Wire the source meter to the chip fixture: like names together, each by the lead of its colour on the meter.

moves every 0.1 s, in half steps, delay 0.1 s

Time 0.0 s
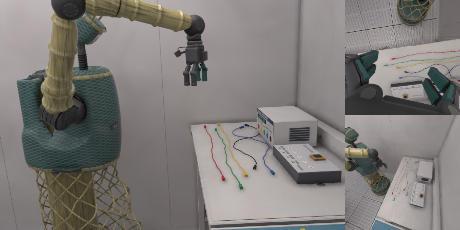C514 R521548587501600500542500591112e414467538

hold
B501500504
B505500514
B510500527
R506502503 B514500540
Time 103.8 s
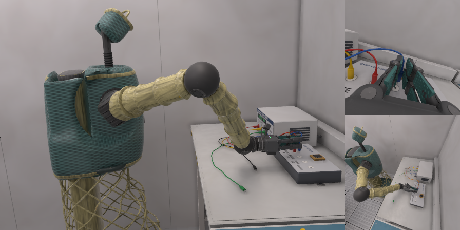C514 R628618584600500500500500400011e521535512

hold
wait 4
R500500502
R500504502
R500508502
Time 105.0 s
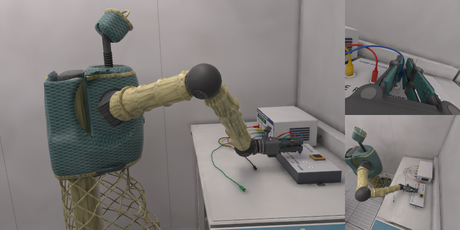C514 R628620584600500500500500400011e522537513

R498508500
R498510500
R500512502
R500512502
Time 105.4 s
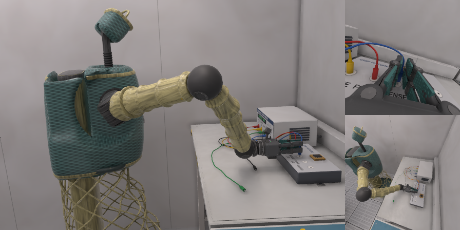C514 R628622584600500500500500400011e523538513

R500516500
R500516500
R500518500
R500520500
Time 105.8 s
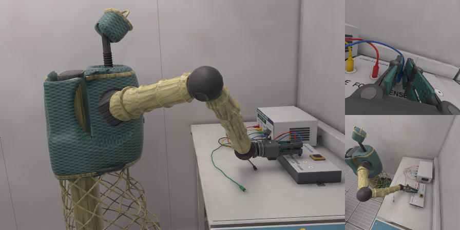C514 R628623584600499500500500400011e524539513

R502524500
R502502500500500502500
hold
hold
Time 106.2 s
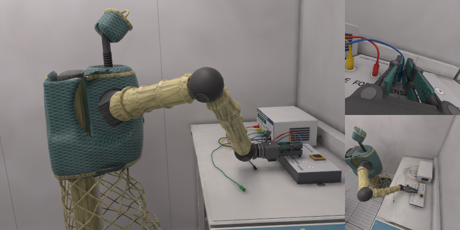C514 R628624584600499500500500400011e524539513

R500496502
hold
hold
R500496502500500500518
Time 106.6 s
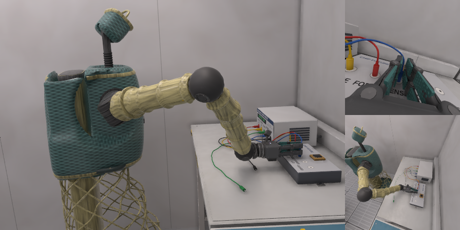C514 R628624584600499500500500400011e524539513

hold
hold
hold
hold
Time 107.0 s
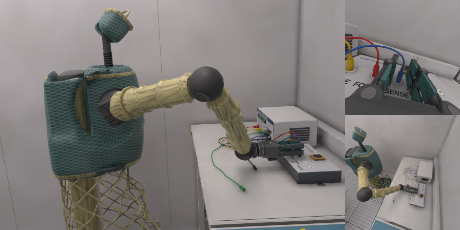C514 R628624584600499500500500400030e524539513

hold
R496498501
R484496500
R468492500500500502500
R456486502500498502500
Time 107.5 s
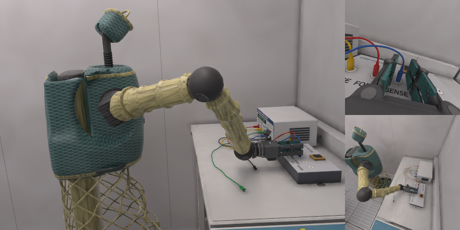C514 R627624584600499500500500400030e523539513

R452482503501496504500
R460484501501490510500
R470488502504482518500e444474461
R474490502505474524500
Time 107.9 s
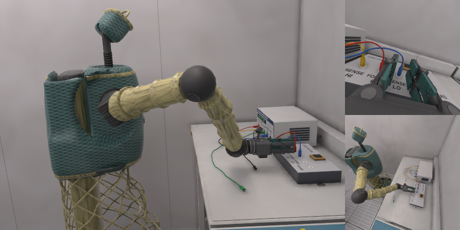C514 R618620584600504503503501400030e515537506

R474486504506468527500
R473486506506466529500
R472484504506464529500
R474482504506464529500
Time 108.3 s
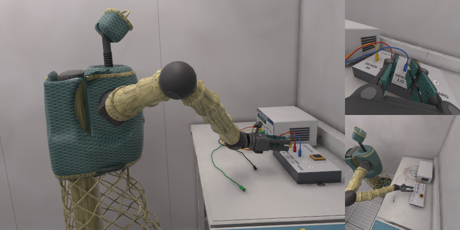C514 R612618585594522525524508403030e499532495

R474482504504464528500
R476480505502464528500
R480480505500462526500
R480480503497460525500
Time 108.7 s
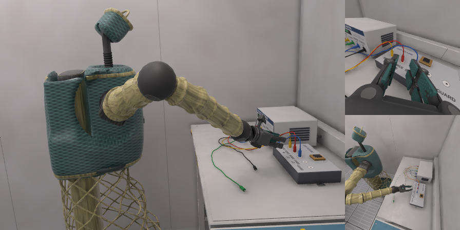C514 R606614585578539549546518413030e484530488

R480478501493460523500
R476476503487456522500e496488503
R473476506483454521500
R468484504476454519500
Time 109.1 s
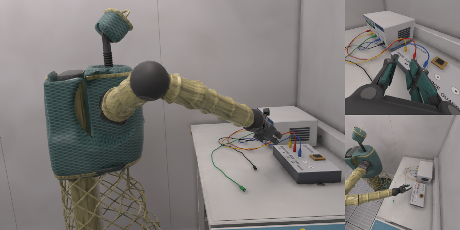C514 R601610586552554567567524429030e480530486

R466496505472454516500
R469516508465456513500e545444548
R475534509459456510500
R479542509454456506500
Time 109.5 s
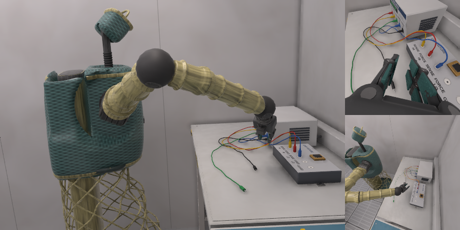C514 R594610587521572566584521450030e486520493

R481544509452458504500
R481542507450460501500e563418604
R483542506449462499500e560422613
R484540504453466496500e554428616
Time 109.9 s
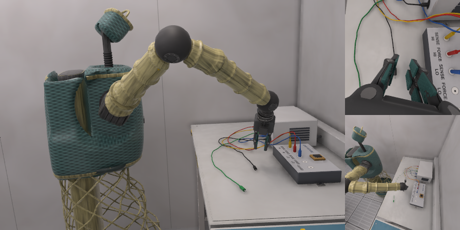C514 R589620588500594535597508477030e503500519

R486536504457470494500e546436613
R486530504465476495500
R488526504473482496500
R486534504481488496500
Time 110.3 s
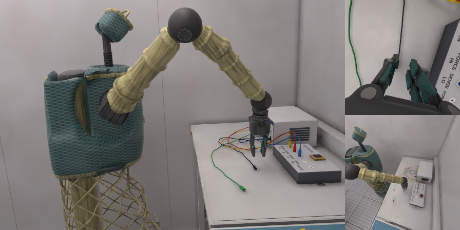C514 R587627589499600509600502495030e510490536

R485540506490494499500
R487536508e519506522
R489528506e513510508
R492514503e506504503
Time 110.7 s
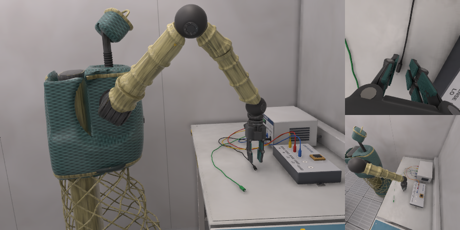C514 R584636590500600500600500500030e516489547

Re502500500
hold
hold
hold
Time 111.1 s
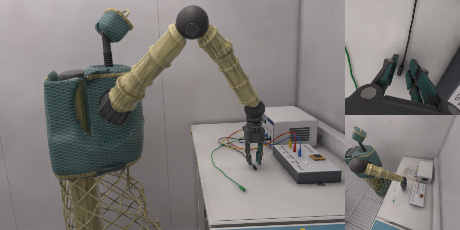C514 R583637591500600500600500500030e517489547

hold
R500500502500500500491
R500502502
R500506502
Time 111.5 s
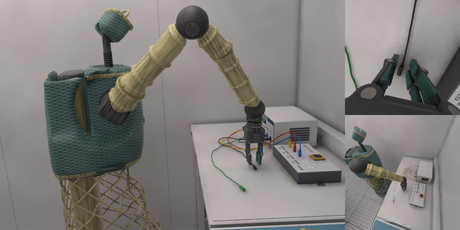C514 R583637591500600500600500500021e517489547

R500508502
R500508502
R500508502
R500508500500502498500
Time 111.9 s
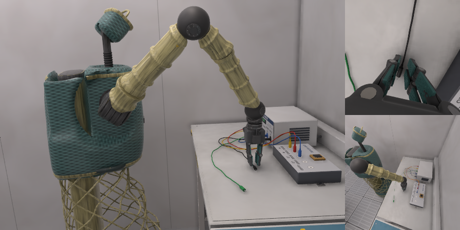C514 R583639591500600500600500500021e518490548

R500508500
R498508502
R500508502
R500508500
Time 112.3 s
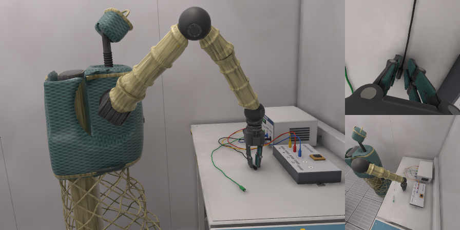C514 R583641591500600500600500499021e519490549

R500508500
R498508500
R500508502e506508497
R500500500
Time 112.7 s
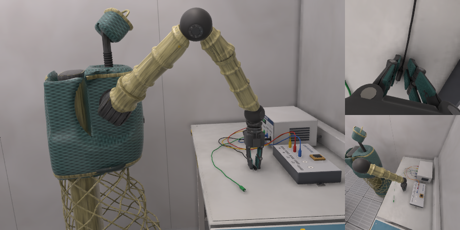C514 R583642591501600500600499499020e520491550

hold
hold
R498500502
hold
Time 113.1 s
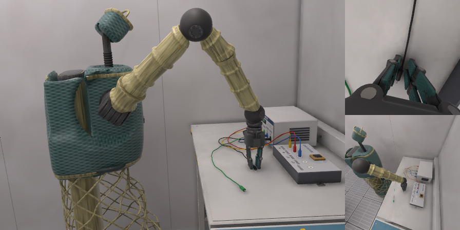C514 R583642591500600500600500499021e520491549

hold
R500500500500500500479
hold
hold
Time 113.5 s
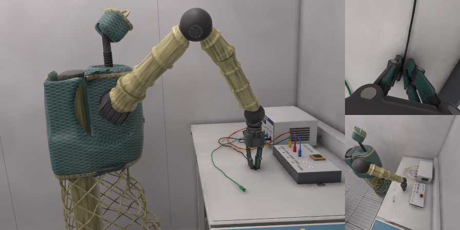C514 R583642591501600500600499499012e520491549

hold
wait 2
R499484506
R500468512500500502500
R498458516506504503500
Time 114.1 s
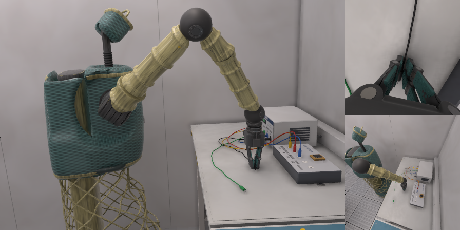C514 R583641591500600500600500499011e519490549

R498456518513510504500
R500458516521518505500
R502458516529522508500
R506454513538528509500e458550387
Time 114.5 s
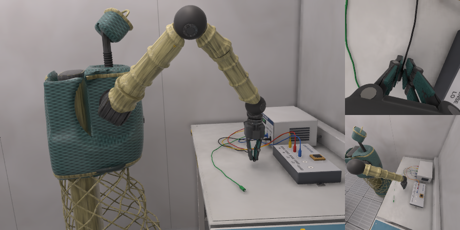C514 R583632595498600509600503492011e514489542

R509450509544534508500
R518448500547538504500
R523450493547542502500
R530454484546544498500e437576392
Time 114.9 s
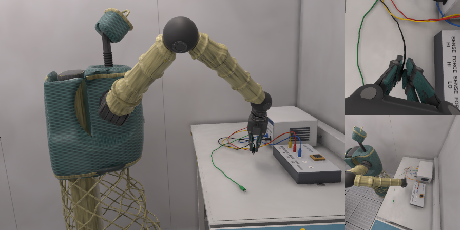C514 R586620596501590544593515467011e500504513

R535462475544546494500e436580400
R536470469539548491500e436574414
R536476467534548485500
R536478467530550480500
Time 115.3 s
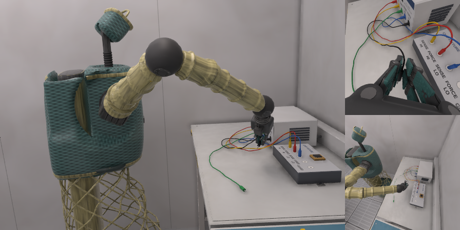C514 R594612590524572565578525443011e486520494

R536478465525552476500
R534482467519550473500
R532484469512548472500
R530484472506544469500
